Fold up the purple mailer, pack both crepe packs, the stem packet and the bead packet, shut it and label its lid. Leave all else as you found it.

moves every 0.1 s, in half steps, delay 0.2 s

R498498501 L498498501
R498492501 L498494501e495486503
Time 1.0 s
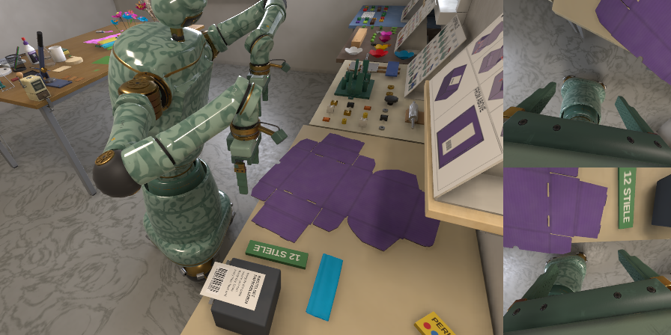C539 R488622389499600500477500403110e428585353 L499623484500600501477500403110e516553553

R498480501e495476503 L498480501e481464499
R496462502499500498500e491458505 L496462500499500498500e475442500
R496450502e489446506 L496450500e470432500
R496442502e492440507 L498442501e469428501
R498442501e495442507 L500442500e470434503
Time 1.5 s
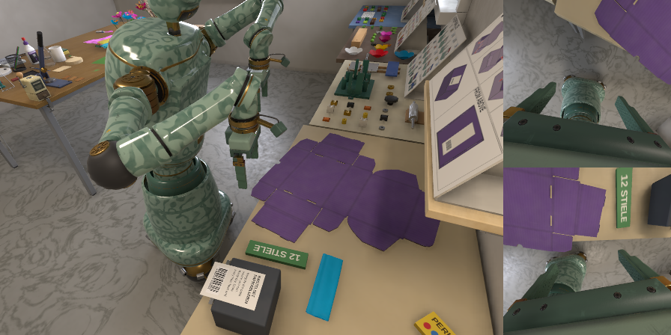C539 R488615389500600500477500403110e427577354 L499615484500600500477500403110e511541553

R500452500e494450506 L498454501e478448501
R500458500e494454506 L500458500e481454499
R500460500e494454506 L500462500e481456499
R500468500e496460505 L500468500e486462499
R502474499e497464506 L501474502e489466497
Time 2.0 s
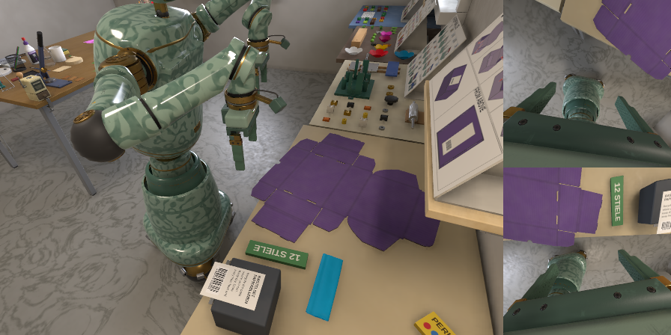C539 R488602389500600500477500403110e425563356 L499602484500600500477500403110e504526553

Re496470505 L503484501e492474498
R500496500500500500500 L500494500500500500500
hold
hold
L498496501500500500500
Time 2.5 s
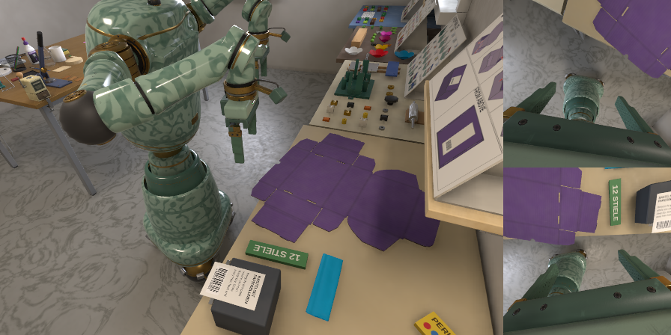C539 R488599389499600500477500403110e425557357 L499599484500600500477500403110e503521553

hold
B501499499
B504497497
B508494493
B512491489
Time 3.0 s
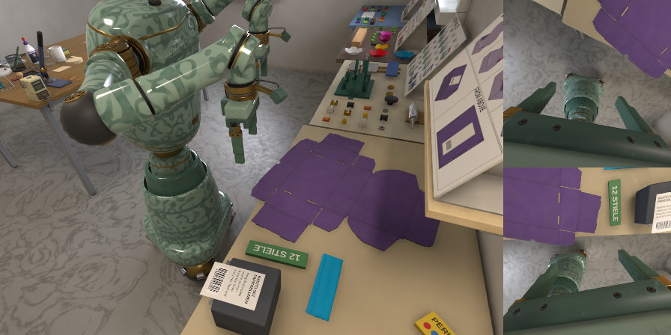C539 R488599387499600500476500403110e425557356 L500599483500600500476500403110e503521552

L501500497 B515489486
B518487483
B520485481
B522483480
B522483480
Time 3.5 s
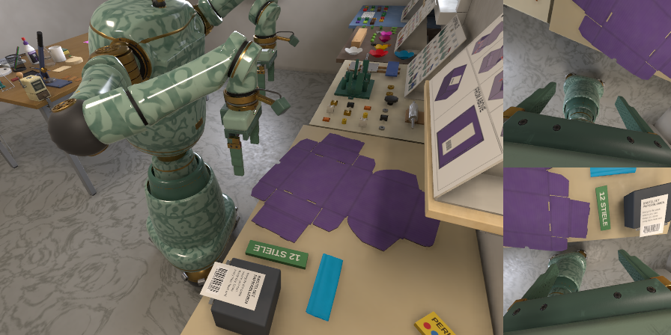C539 R489599374499600500471500404110e423557347 L506599469500600500471500404110e513521537

B523483479
B522483480
B520484481
R498498501 B518486483
B515489486
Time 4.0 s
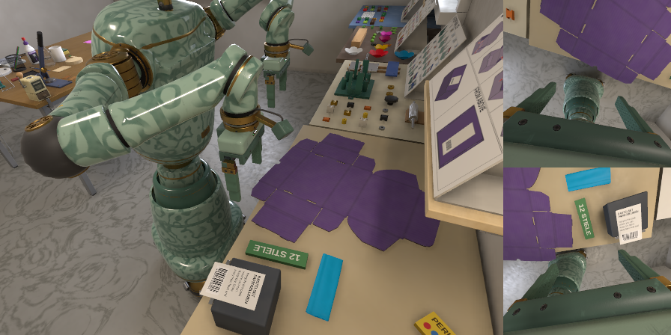C539 R488599356499600500464500407110e421557333 L512599449500600501464500407110e525521516

B512491489
B508494493
B504497497
hold
hold
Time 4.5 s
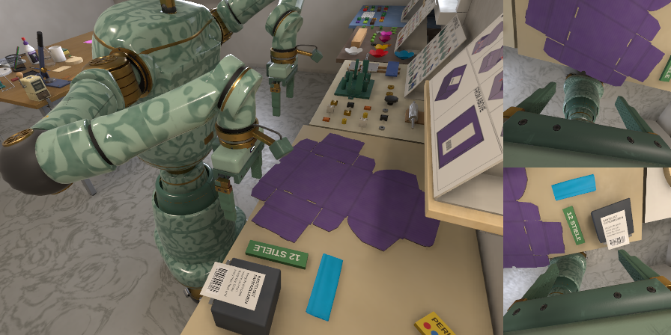C539 R487599347499600500460500408110e420557327 L515599439500600501460501408110e530521506

hold
hold
R510512515500502500500 L516512505500502500500
R524526532500504500500 L538528511500504500500
R542544552500506500500 L563546516500506500500
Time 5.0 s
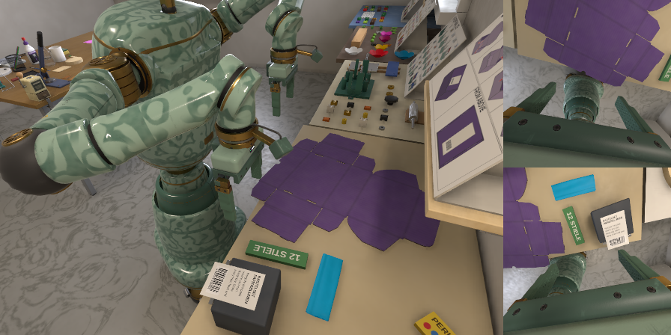C539 R488600348499600500460500408110e421557327 L516600440500600501460501408110e530522507

R554558566500508500484 L581556520500508500484
R558564573500510500500 L589564522500508500500
R559564575501510497466 L589564522499510498463
R557564576501510497500 L589566522499510498500
R556564574499510498478 L589564522499510498478
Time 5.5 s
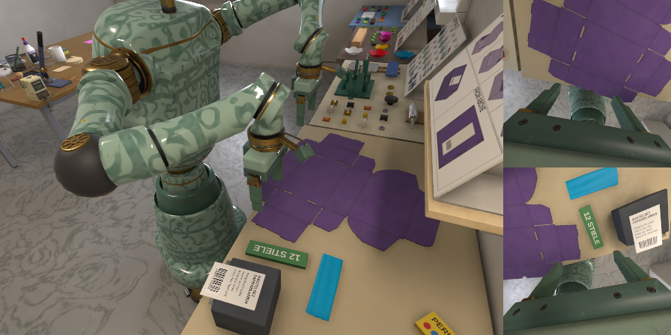C539 R502615365499600500453500412072e439563331 L537615445499600501453500412072e537537513

R558564573499510498500 L589564522499508498500
R558568573501508497481 L589566522499508498481
R552574567501508497500 L580574518499510498500
R544580556501510497500 L567580514499510498500
R525572534501508497500 L539572509499508498500
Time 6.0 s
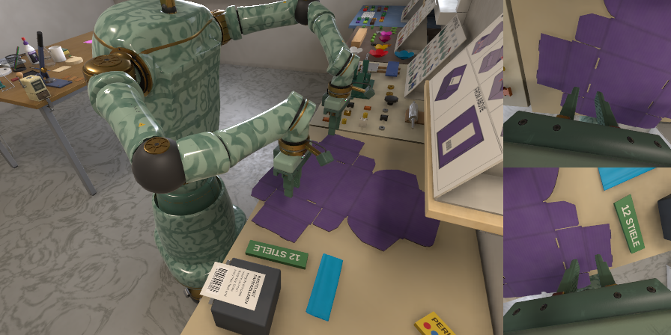C539 R517634385499600500446499416030e459573342 L561634451499600501445500416030e540554515

R508554511501506497500 L513552502
R500530500 L499528498
hold
hold
hold
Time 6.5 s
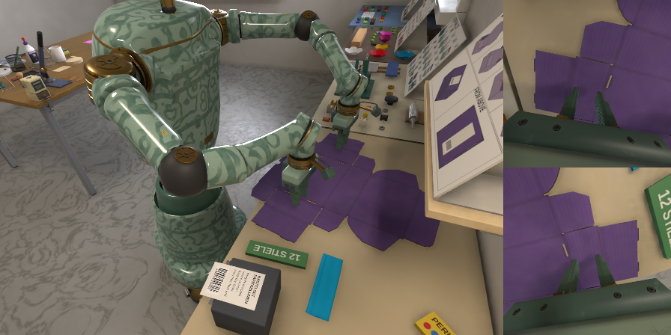C539 R521646389500600500442500419030e462581347 L566647452500600500442500418030e541563513

hold
hold
R498498501 L500496500
hold
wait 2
R499522498 L501520502500502500500
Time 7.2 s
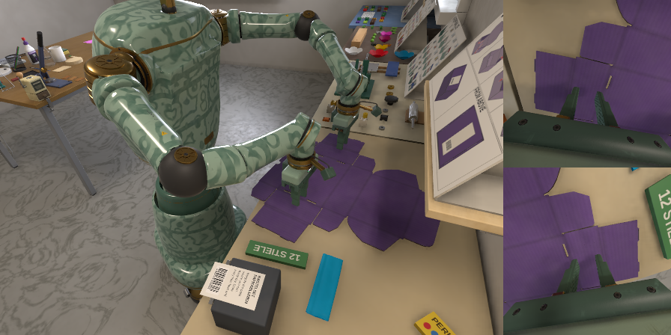C539 R520646389501600500442500419030e462581347 L566646452500600500442500418030e541563513

R501544497e497532511 L503542501
R501546497e498534513 L503544501
R500532500500500500500 L502530499
R498520501 L500520500
R498512501 L496514500
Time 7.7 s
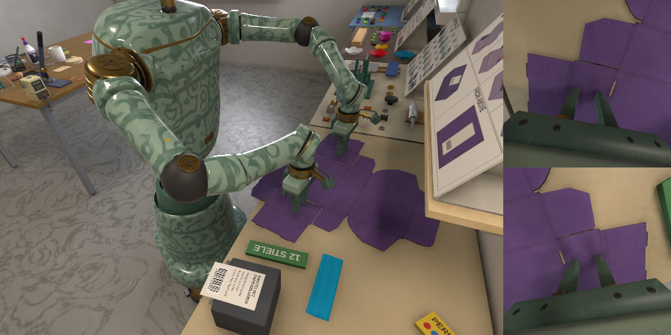C539 R521655389500600500442500419030e462587349 L567655452500600501442500419030e540568511

R491510500500498500500 L485510506499498498500
R480510502501496502500 L469510510500494500500
R464510506499492503500 L448512517501492502500
R454510507500490500500 L433512523501490502500e502486529
R449510507500488500500 L423512526501490502500e502484529
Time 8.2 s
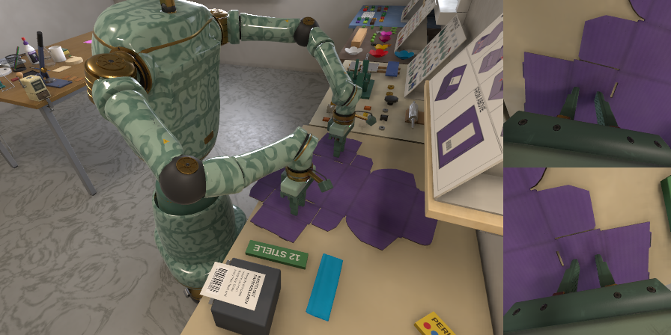C539 R518655389500600500444500417030e460587348 L562655453501600500445500417030e540567515

R449512507501488502500 L421512527501490502500e501488527
R449512507501490502500 L421512527502490504500e500492525
R449512507501490502500 L426512527500488504500e500496521
R450512509502490504500 L427512524499488503500
R450512509502490504500 L425512525502490504500
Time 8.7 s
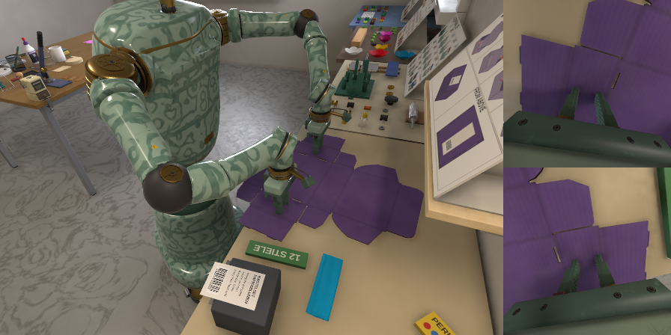C539 R506655391501600499453500411030e453587343 L543655459501600499453500412030e541562521

R456512508501492502500 L438512520502492504500
R469512506501494502500 L451512515500492504500
R480512504 L469512510
hold
hold
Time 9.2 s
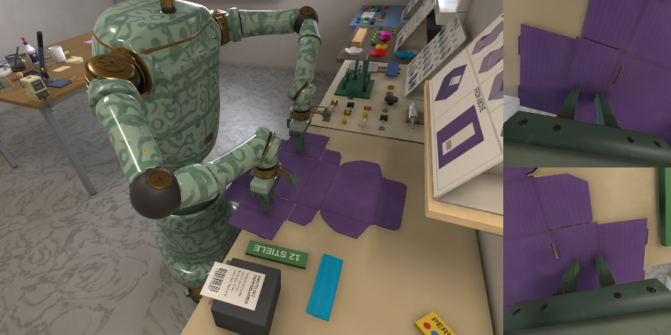C539 R498655392501600500459500409030e449587340 L531655463501600500459500409031e540561523

L493512504
L491512505
R492512502501496502500 L484512509501496502500
R492512502499492503500 L473512513501492502500
R491512500499492503500 L469512514501492502500
R491512500501492502500 L471512514499492503500
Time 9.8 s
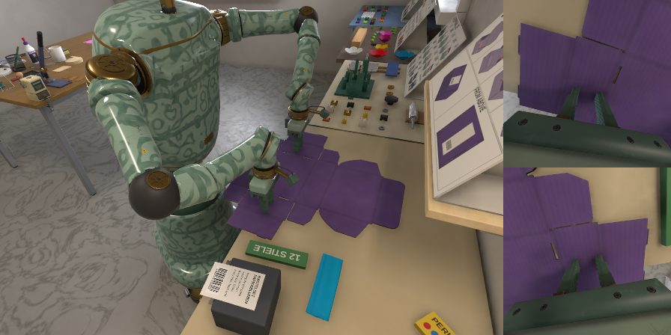C539 R498655392501600500462500408030e449587340 L529655464501600500462500408030e540561524

L478514510500494504500
hold
hold
R494494501 L504492507497502504504
R489478504499502503500 L516470509493506508509
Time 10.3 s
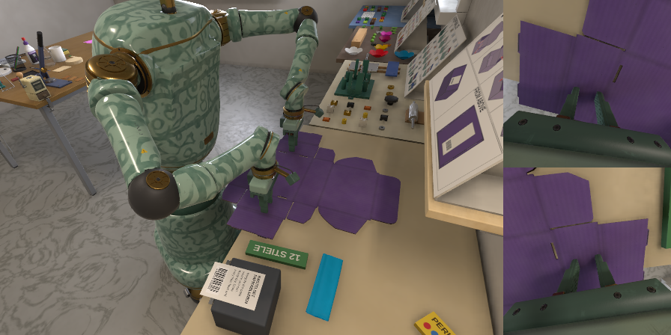C539 R498655393501600500465501406030e449587340 L526655465501600500465500406030e540561524

R468470520501506502500 L530450509479520516500
R441476534502506504500 L533442510466532525500
R428486544502506504500 L538442511461538528500
R432500542499506503500 L543448513459540529500
R452522529499506503500 L549456514460540531500
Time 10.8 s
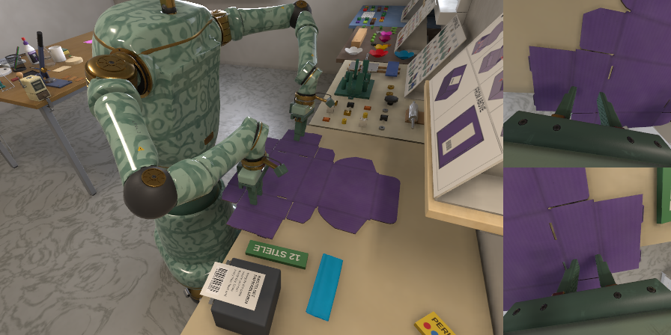C539 R486649399498600501461500408030e448585339 L533643468482596480448473419039e536560544

R474538514502504504500 L553460519460540531500
R491532505 L556468520459540529500
R498518501 L557478517459538529500
R500512500 L545494503465532524500e512564450
R500508500 L527508487473526517500e503594444
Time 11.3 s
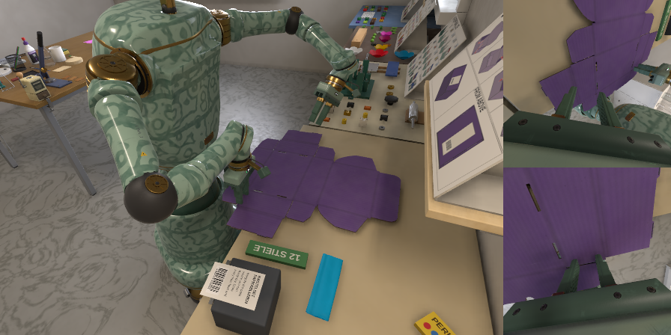C539 R480656403497600502459500409030e446589340 L550633473443571459440430462039e534568547

R500506500 L518516483477524517500e493612429
R500508500 L516524482481520515500e487606414
R502510499 L510534476484516513500e487582405
R502510499 L501534477490512510500e490550414
R502510499 L496520484496506505500
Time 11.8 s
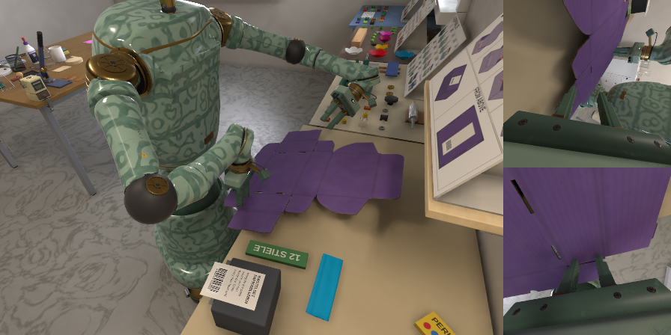C539 R480658403497600502459500409030e446590340 L554637468428555458445417487039e533592527

R502510499 L496508493
R502508499
hold
R502502499
hold
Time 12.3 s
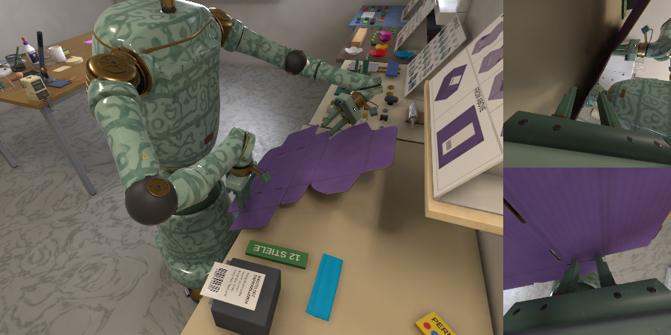C539 R480660403497600502459500409030e446591341 L554640466425552459446416491039e532595521

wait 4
L500500500
hold
hold
L489496497495500491500
L479492491493498483500
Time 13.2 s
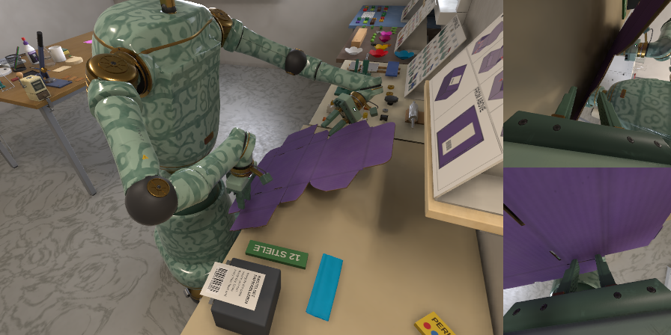C539 R481660403497600502459500409030e446591341 L554640466425552459446416490039e532595521

L476492477
L479494461498498496500
L483498461
L487500473
R498500501 L493500488
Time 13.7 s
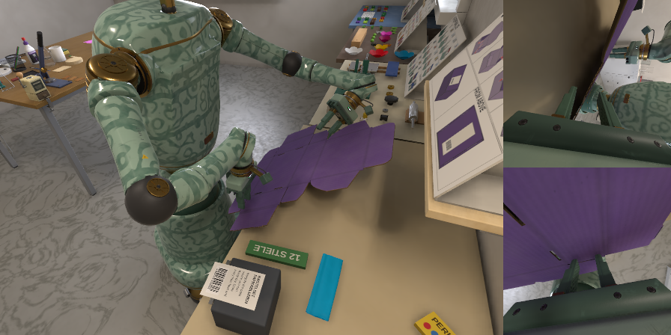C539 R481660402497600502459500409030e446591341 L549639459430557456440420492039e529599526

hold
hold
L500498500500500500461
hold
hold
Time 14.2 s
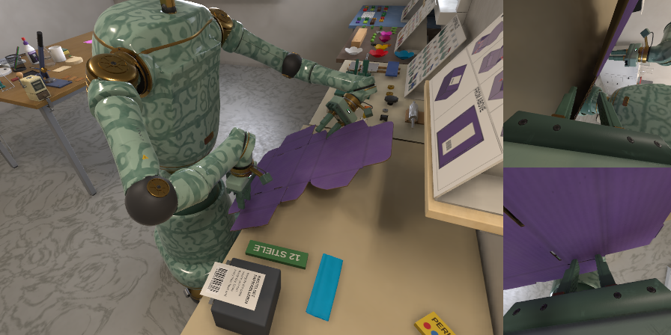C539 R481660403497600502459500409030e446591341 L548639457430557456440420492028e529600525

hold
hold
hold
hold
R502486499501500497515 L501508502497500486500
